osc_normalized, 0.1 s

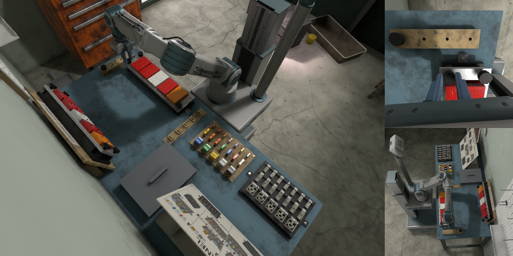R 350 -381 77, 0 1 -100, -100 -10 0, 23. Base. Camera 713 377 873, -36 -30 -88, -71 70 5

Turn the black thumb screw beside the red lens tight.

[-0.002, 0.006, -0.005, 0.001, -0.003, 0.338, 0.40, 0.000, 0.000, 0.000]
